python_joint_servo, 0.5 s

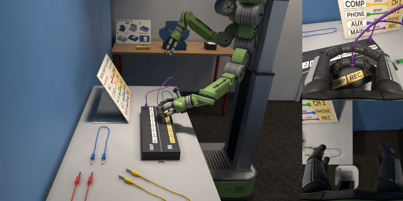R joints -6 -57 89 92 38 -115 133, 457 -160 258, 50 5 -87, 2 -100 -5, 126, tips 18 -74 147, 18 74 147, -18 74 147, -18 -74 147. L joints 48 -11 35 63 88 -82 31, 545 400 92, 85 -30 -42, -33 -94 1, 0, tips 18 7 131, 18 -7 131, -18 -9 130, -18 10 130. Torso joints 765. Base. Camera 659 1530 678, -6 -90 -43, -100 5 3
right.servo_j([-0.100, -0.995, 1.557, 1.599, 0.665, -2.006, 2.329])
right.gripper.move(0.126)
right.move_thumb(0.018, -0.074, 0.147)
right.move_index(0.018, 0.074, 0.147)
right.move_middle(-0.018, 0.074, 0.147)
right.move_ring(-0.018, -0.074, 0.147)
left.servo_j([0.842, -0.184, 0.611, 1.101, 1.529, -1.425, 0.549])
left.gripper.move(0.000)
left.move_thumb(0.018, 0.007, 0.131)
left.move_index(0.018, -0.007, 0.131)
left.move_middle(-0.018, -0.009, 0.130)
left.move_ring(-0.018, 0.010, 0.130)
torso.move(0.765)
base.move(0.000, 0.000, 0.000)

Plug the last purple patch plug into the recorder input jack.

right.servo_j([-0.100, -0.995, 1.559, 1.599, 0.666, -2.008, 2.330])
left.servo_j([0.843, -0.191, 0.618, 1.105, 1.522, -1.435, 0.563])
left.move_thumb(0.018, -0.004, 0.123)
left.move_index(0.018, 0.010, 0.120)
left.move_middle(-0.018, 0.005, 0.121)
left.move_ring(-0.018, -0.006, 0.121)
